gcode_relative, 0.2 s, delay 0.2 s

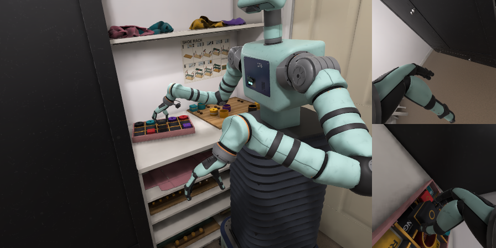R 448 -419 98, -1 -22 -98, 100 -6 0, 41, tips 13 11 104, 18 64 105, 3 64 105. L 417 310 163, 0 0 -100, -100 0 0, 81, tips 13 10 103, 18 -89 104, 3 -90 105. Base. Camera 554 799 590, -18 -90 -40, -97 24 -9

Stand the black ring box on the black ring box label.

T1 G91 G1 X-0.3 Y0.1 Z-18.9 A-0.2 B0.1 C0.0 S25.9
